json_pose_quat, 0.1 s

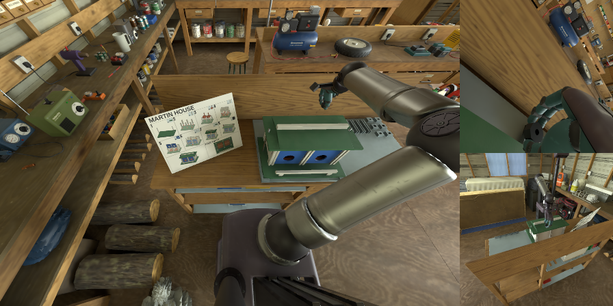R 607 -294 257, -2 -28 -96, 100 -7 0, 21, tips 15 28 124, 24 63 125, 6 65 125, -10 43 56, -22 42 51. Base. Head 0 56. Camera 13 152 728, 56 0 -83, 0 -100 0
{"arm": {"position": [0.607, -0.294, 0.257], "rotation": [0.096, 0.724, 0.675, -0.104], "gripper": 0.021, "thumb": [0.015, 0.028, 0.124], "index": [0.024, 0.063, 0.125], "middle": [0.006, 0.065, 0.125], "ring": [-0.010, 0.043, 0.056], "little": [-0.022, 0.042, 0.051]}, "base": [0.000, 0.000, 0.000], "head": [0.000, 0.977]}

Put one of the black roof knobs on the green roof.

{"arm": {"position": [0.566, -0.345, 0.263], "rotation": [0.105, 0.653, 0.744, -0.094], "gripper": 0.006, "thumb": [0.016, 0.045, 0.119], "index": [0.023, 0.056, 0.123], "middle": [0.006, 0.056, 0.121], "ring": [-0.011, 0.043, 0.056]}}
